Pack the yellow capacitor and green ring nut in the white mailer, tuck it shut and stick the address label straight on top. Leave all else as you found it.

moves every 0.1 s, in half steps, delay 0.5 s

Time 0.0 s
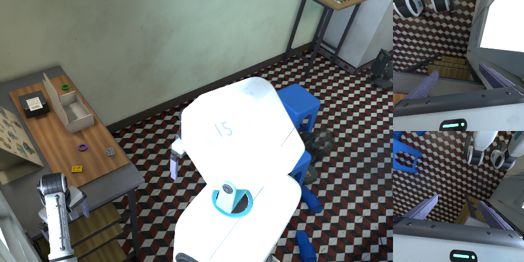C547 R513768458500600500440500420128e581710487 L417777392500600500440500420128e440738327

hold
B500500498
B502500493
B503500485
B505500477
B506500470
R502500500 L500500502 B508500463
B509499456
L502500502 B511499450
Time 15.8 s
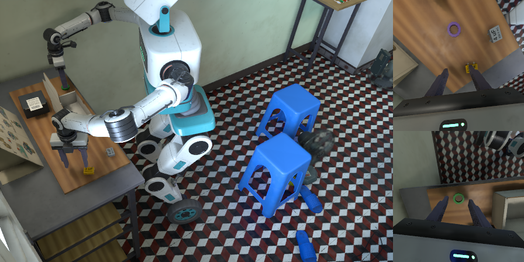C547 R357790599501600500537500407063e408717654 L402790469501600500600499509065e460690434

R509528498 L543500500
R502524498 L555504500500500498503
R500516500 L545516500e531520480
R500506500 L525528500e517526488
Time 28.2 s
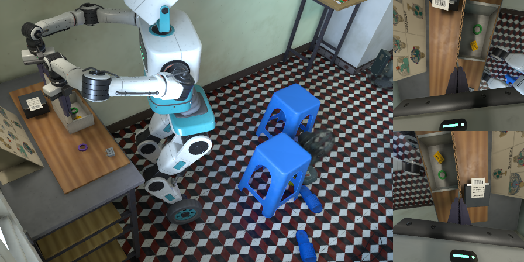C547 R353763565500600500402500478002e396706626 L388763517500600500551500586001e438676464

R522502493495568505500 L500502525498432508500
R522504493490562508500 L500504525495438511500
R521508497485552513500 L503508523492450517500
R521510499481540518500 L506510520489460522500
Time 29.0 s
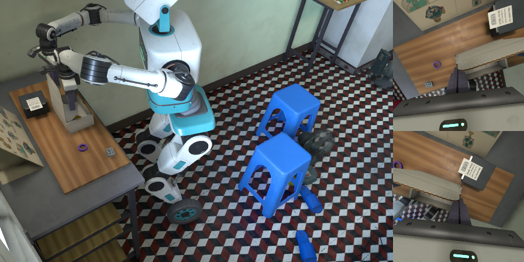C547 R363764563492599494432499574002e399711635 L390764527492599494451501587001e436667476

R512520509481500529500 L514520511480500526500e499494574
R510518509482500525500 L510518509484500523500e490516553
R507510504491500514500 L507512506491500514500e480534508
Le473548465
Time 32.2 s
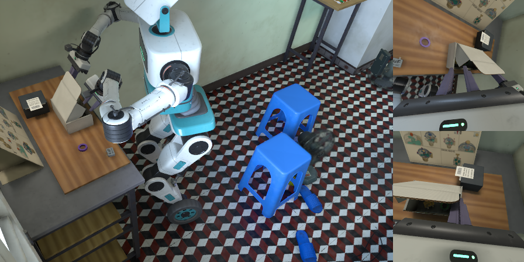C547 R370771566452581465443502582002e416721663 L406760529451577541432437538029e463697432

L487474503573492502500
L487474501569492502500
L481480512553494502500
L475488527531496501500
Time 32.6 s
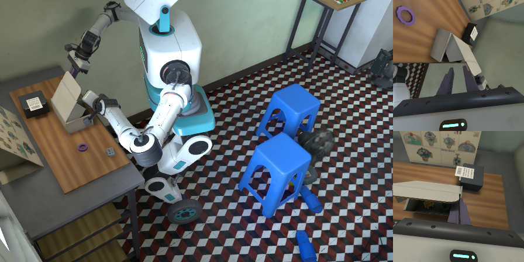C547 R370771566452581465443502582002e416721663 L404756531447544572432427494029e483707424

L471492538514498501500e469542520
L473496539
L479500530
R500502500498500500512 L487500520500500500471
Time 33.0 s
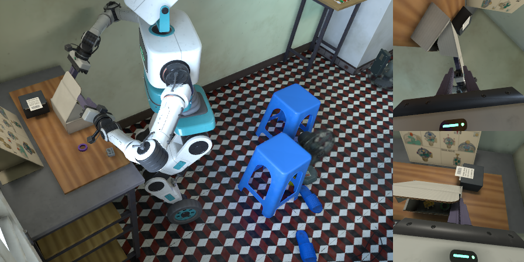C547 R370771566452581466443501582002e416721663 L400751532442505581434438457029e482714425

L494500509
hold
hold
hold
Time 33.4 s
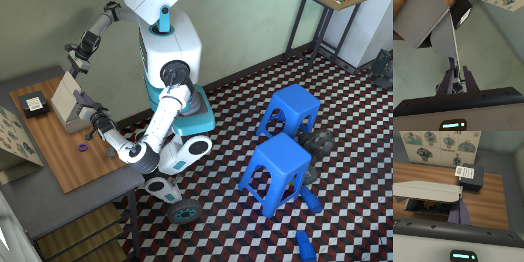C547 R370771566452581466443502582002e416721663 L395750539441500581435441452029e476721429

hold
L500502500
hold
hold
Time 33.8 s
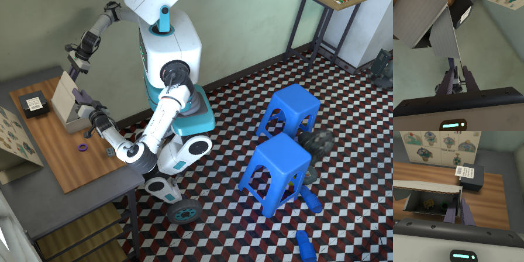C547 R370772566453581465443502582014e416721664 L394750541441500581435441452013e475722430

R507488506
R514476511
R518462519
R518456529
R498466543502500498500
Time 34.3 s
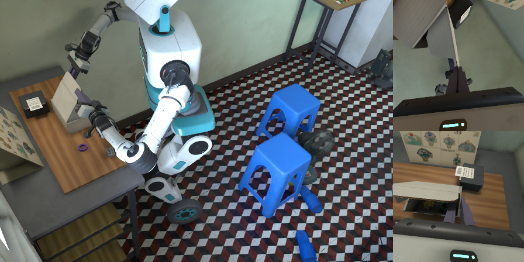C547 R370771566453581465443502582014e417721664 L394750541441500581435441453001e475722430

R470482549503500497487 L502502500500500500500
R450490523511500486500 L505506503497500503500
R444490485520498476500 L509512506494500509500
R450492451524496468500 L512516509491500512500
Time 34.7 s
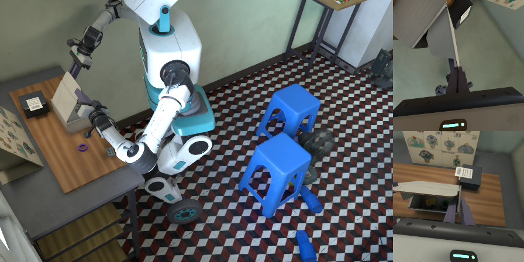C547 R373764571452581465443502582014e419717668 L394750541441500581435441453001e475722430

R463498438526498467500 L514516509491500512500
R492510428526498469500 L514518509491500514500
R518524420523498472500 L514520509491500514500
R533534419520500474500 L514520509491500514500
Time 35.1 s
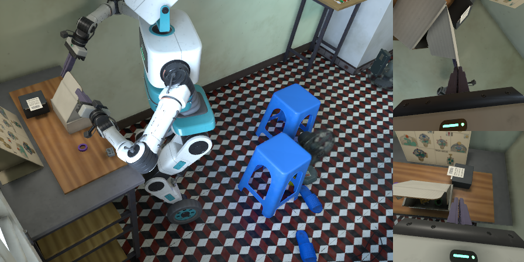C547 R364761575461587471443501582000e415714664 L395751541441500581437437454001e475723430

R537536418518502475500 L514520509491500514500
R539536421518502477500 L512520509491500514500
R537534428515500479500 L510520509491500512500
R528530459509500488500 L508518508491500510500
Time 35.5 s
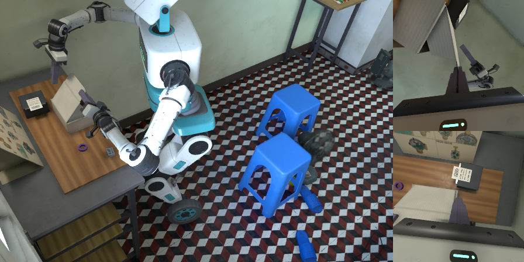C547 R362763560484598488441500581000e399712636 L398754543441500581444428459001e477727431

R516528491503500497500 L507514506494502509500
R509520506 L503510503
R507514506 L500504500498500502500
L500506500494500507500
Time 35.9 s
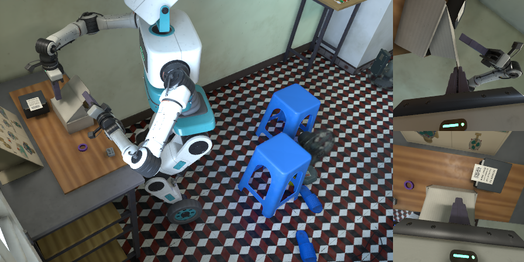C547 R370770543503600502442500581000e397713611 L400758545441500581452419465001e478731432

L502508500488500518500
L502512502478498532500
L502518502469498546500
L500520500463500553500
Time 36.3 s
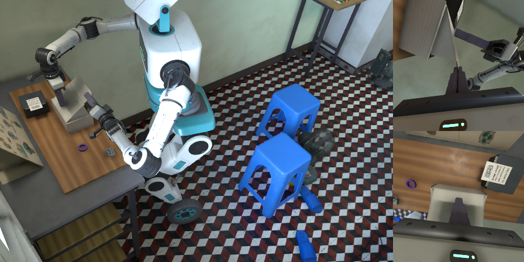C547 R373774542504600503442500581000e397715610 L402760546441500581455416468001e478732432

L498520500460500557500
L497520497460498559500
L495520497460498559500
L491520494459498560500
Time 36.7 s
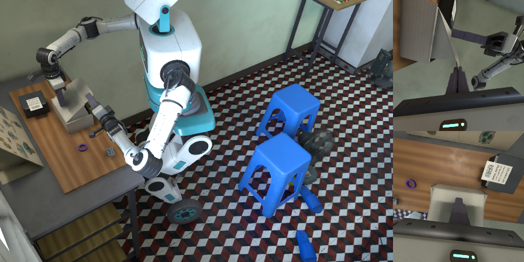C547 R373775542504600503442500581000e397715610 L403762547441500581475405482001e480735433

L489518493459498560500
L485516493460498557500
L486514491464498551500
L487508493474498541500
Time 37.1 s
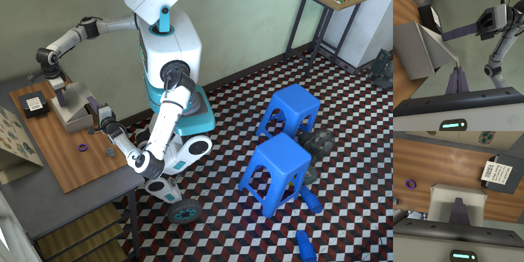C547 R373775542504600503442500581000e397715610 L403767547442500581516402512001e481738435

L489504493484498527500
L493500496491498514500
hold
hold
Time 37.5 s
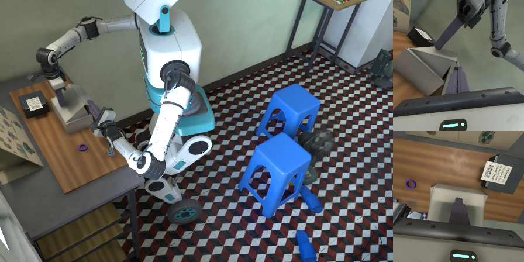C547 R373775542504600503442500581000e397715610 L401771546442500582552423537001e482741436

R502504500 L496496499502498498511
R502504500500502498500 L498494500508498494500
L500492502514498485500
L502488502520498474500
